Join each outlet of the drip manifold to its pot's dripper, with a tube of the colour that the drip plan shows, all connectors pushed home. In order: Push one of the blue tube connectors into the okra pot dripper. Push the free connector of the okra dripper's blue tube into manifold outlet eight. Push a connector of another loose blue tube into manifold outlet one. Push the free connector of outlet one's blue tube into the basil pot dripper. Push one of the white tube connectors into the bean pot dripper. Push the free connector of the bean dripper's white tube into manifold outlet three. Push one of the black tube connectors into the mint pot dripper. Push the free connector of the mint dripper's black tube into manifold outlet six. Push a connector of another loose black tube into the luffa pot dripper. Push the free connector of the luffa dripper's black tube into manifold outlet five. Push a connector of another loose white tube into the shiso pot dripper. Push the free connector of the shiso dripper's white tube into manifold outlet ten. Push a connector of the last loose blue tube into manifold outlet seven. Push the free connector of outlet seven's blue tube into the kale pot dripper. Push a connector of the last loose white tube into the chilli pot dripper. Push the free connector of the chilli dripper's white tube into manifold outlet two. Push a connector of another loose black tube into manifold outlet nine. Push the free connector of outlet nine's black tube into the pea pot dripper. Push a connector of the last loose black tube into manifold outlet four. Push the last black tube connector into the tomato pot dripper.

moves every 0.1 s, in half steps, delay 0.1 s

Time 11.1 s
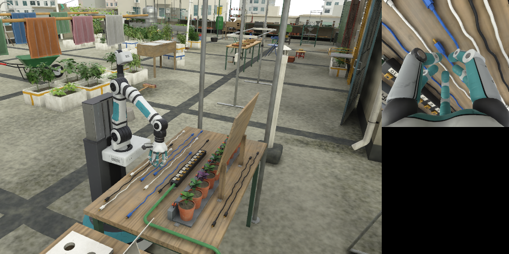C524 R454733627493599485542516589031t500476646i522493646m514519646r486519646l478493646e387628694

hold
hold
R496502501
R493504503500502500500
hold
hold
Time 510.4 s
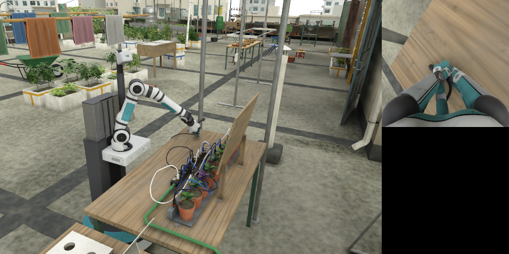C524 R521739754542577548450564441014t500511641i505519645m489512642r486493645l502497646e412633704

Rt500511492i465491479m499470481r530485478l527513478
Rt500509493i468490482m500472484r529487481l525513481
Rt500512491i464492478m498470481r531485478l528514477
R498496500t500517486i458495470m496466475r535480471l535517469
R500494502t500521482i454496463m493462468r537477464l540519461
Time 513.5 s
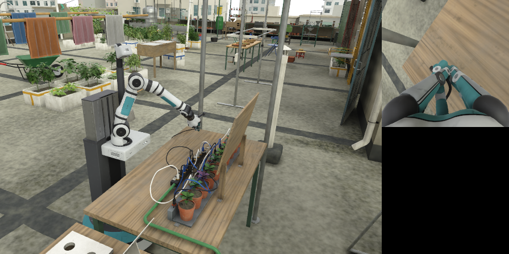C524 R521725755542577548450564442013t500509642i506516646m489512643r484493646l500495648e412621704

R498456500e502458500
R498456500e500458500
R498458500e502460500
R498458498e502460500
R498458498e502460500
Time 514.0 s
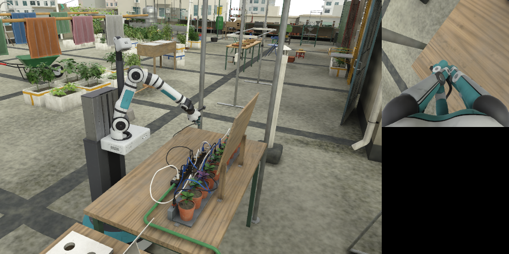C524 R521714755542577548450564442013t500509642i506516646m489512643r484493646l500495648e412610704

R498456500e500460500
R496456499e500460500
R496458499e502460500
R498460498e504460501
R498456498e502460500
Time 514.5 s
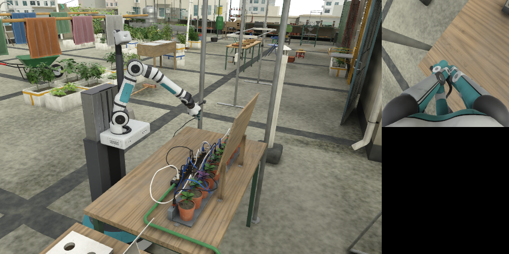C524 R521701755542577548450564442013t500509642i506516646m489512643r484493646l500495648e412597704

R498456500e502460500
R496458499e502460500
R496458499e502460500
R498458498e502460500
R498458500e502460500
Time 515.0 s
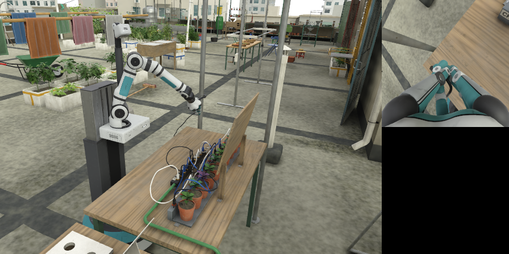C524 R521691755542577548450564442013t500509642i506516646m489512643r484493646l500495648e411588704

R498456500e502460500
R496456499e502460500
R497458497e502460500
R497458497e502460500
R498456500e502460500
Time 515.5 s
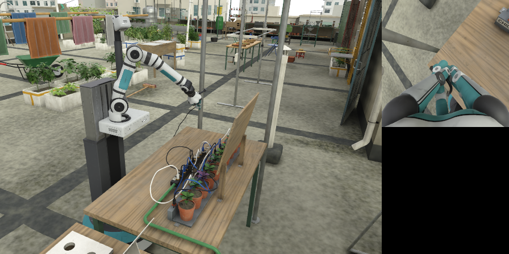C524 R521680755542577548450564442013t500509642i506516646m489512643r484493646l500495648e411577704

R498458500e502460500
R498458500e502460500
R497458497e502460500
R497460497e502460500
R496466499e506462501
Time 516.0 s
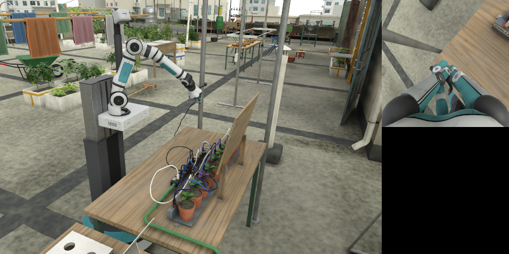C524 R521669755542577548450564442013t500509642i506516646m489512643r484493646l500495648e412565704

R498474500e508468502
R498482500e506480501
hold
hold
hold
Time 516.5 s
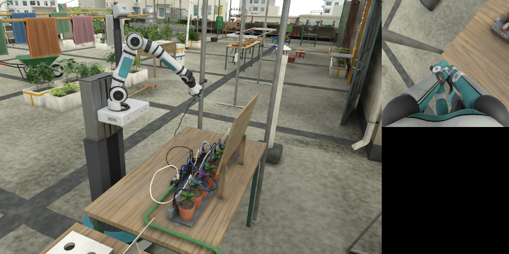C524 R521664755542577548450564442013t500509642i506516646m489512643r484493646l500495648e413559704

hold
hold
R497470497497496497500
R497442497491492494500
R495418497486490491500t500514490i464493477m498470481r532484477l530516476
R495406497482488490500t500512491i466493480m500472483r531486480l527515478
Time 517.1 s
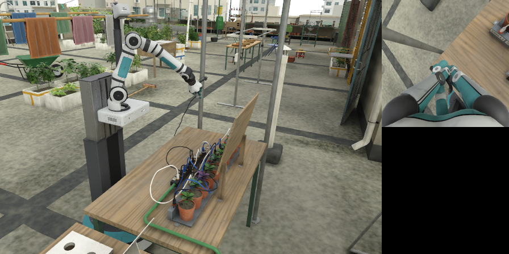C524 R521658755542577547453563438013t500509642i506516646m489512643r484493646l500495648e409557704

R495398493480486489500
R496398491482486490500
R494398489482486488500t500516488i461494474m497469478r534482474l532517473
R492400488482486488500t500519484i456496467m494465472r537478467l537519466
R493400486480486489500t500523480i452497459m492462466r539475460l541520458
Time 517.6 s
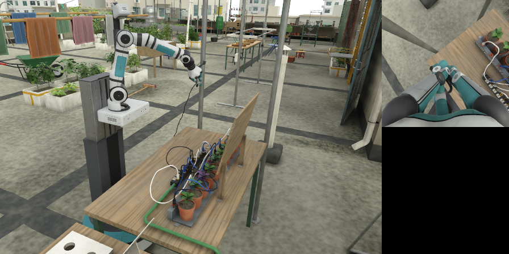C524 R521632753545580539468556423013t500509642i506517646m489512643r484493646l500495648e397555701

R493400484480486489500t500526475i449498451m490460459r541473452l545522449
R496400483482486490500t500529471i447498444m489458453r542471445l547523442
R494402480482486490500t500530469i446498441m489458450r543471442l547523439
R494402480482486488500t500529470i447497442r543471443l546523441
R494402480482484488500
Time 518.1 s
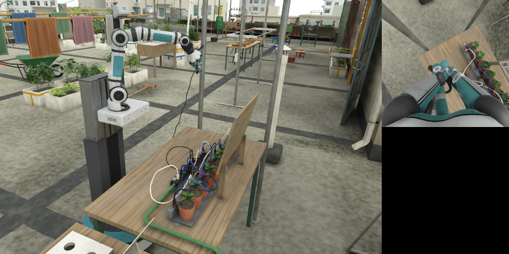C524 R520606748549581531484543411014t500511641i504519644m488510642r485491645l503496646e391554700

R495402478480486489500
R495402476480486489500
R495402478482486490500
R497402477482486488500
R497404475482486488500
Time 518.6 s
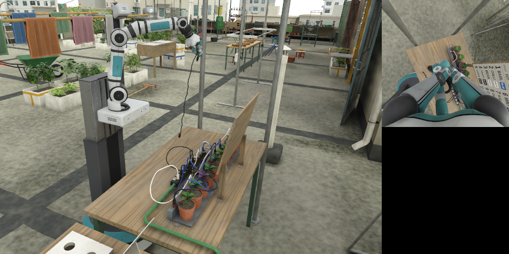C524 R519579743554581524501527404014t500511641i504520644m488510642r485491645l503496646e390554699

R497406477482486490500
R498420479484488490500
R500438484488492491500
R498464489
hold
